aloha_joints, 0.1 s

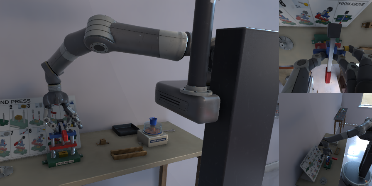R joints -76 80 -59 69 41 86 80, 502 474 169, -10 -5 -99, 0 -100 5, 18, tips 0 -13 176, 30 75 177, 0 29 180, -30 97 176. Torso joints 979. Base. Camera -539 572 558, 88 -43 -20, -43 -90 5
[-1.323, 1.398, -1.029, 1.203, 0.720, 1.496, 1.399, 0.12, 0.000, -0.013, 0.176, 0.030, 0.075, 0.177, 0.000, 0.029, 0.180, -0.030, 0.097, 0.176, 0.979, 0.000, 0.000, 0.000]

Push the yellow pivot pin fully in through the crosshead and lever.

[-1.322, 1.401, -1.025, 1.180, 0.726, 1.499, 1.401, 0.02, 0.000, -0.013, 0.176, 0.030, 0.058, 0.179, 0.000, 0.019, 0.177, -0.030, 0.097, 0.176, 0.979, 0.000, 0.000, 0.000]
